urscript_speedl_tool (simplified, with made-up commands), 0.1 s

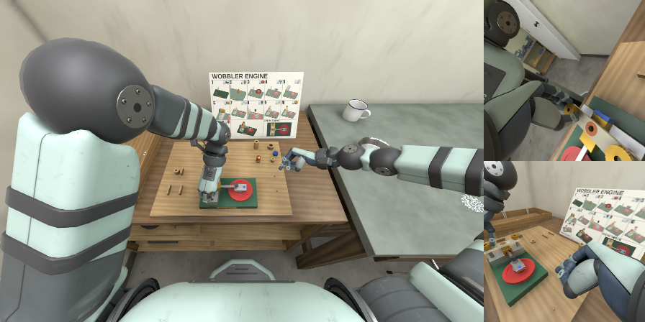R 137 455 314, -67 69 -26, -35 0 94, 0, tips 18 37 68, 14 41 105, 5 37 62, -9 34 56. L -106 482 237, -1 100 1, 26 0 97, 18, tips 14 -24 105, 20 -53 105, 5 -55 105, -8 -36 47. Base. Head 0 53. Camera 595, 0 80 60, 100 0 0

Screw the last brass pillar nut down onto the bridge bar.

right: speedl(in_tool([0.000, 0.000, 0.000, 0.00, 0.00, 0.00]), a=5)
right: rq_move(255)
right: set_thumb([0.000, 0.000, 0.000])
right: set_index([0.000, 0.000, 0.000])
right: set_middle([0.000, 0.000, 0.000])
right: set_ring([0.000, 0.000, 0.000])
left: speedl(in_tool([0.000, 0.000, 0.000, -0.03, 0.02, -0.16]), a=5)
left: rq_move(195)
left: set_thumb([0.000, 0.000, 0.000])
left: set_index([0.000, 0.000, 0.000])
left: set_middle([0.000, 0.000, 0.000])
left: set_ring([0.000, 0.000, 0.000])
set_base([0.000, 0.000, 0.00])
set_head([0.00, 0.00])
